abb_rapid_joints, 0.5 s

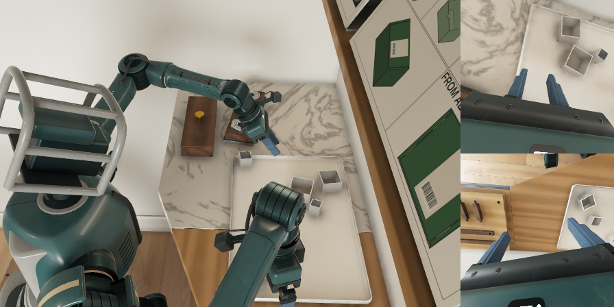R joints 144 57 -108 99 -56 113 -136, 370 -300 247, 0 0 -100, 0 100 0, 110. L joints 115 54 -110 97 90 -58 -151, 581 247 87, 52 -18 -83, -29 -96 2, 38. Torso joints 266. Base. Camera 162 -763 986, 21 73 -65, 96 -27 0
T_ROB_R: MoveAbsJ [144.0,56.8,-107.8,98.8,-56.5,113.1,-135.7], vmax, fine, tool0;
T_ROB_R: g_MoveTo 110.0;
T_ROB_L: MoveAbsJ [115.3,53.5,-109.8,97.3,90.5,-58.2,-151.3], vmax, fine, tool0;
T_ROB_L: g_MoveTo 37.9;
Set_torso [266.0];
Set_base [0.0,0.0,0.0];

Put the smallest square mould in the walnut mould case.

T_ROB_R: MoveAbsJ [144.0,56.8,-107.8,98.7,-56.4,113.1,-135.7], vmax, fine, tool0;
T_ROB_L: MoveAbsJ [110.6,38.3,-106.4,89.2,93.7,-52.7,-156.7], vmax, fine, tool0;
